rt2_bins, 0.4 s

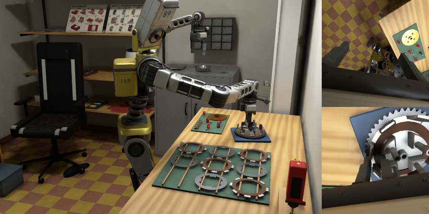R 543 -121 38, 0 0 -100, -19 -98 0, 20. L 378 331 351, 0 0 -100, 35 -94 0, 110. Base. Camera -76 -1640 640, 11 95 -30, 99 -12 -1

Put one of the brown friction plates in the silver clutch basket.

0 128 128 128 128 128 128 173 128 128 128 128 128 128 0 128 128 128
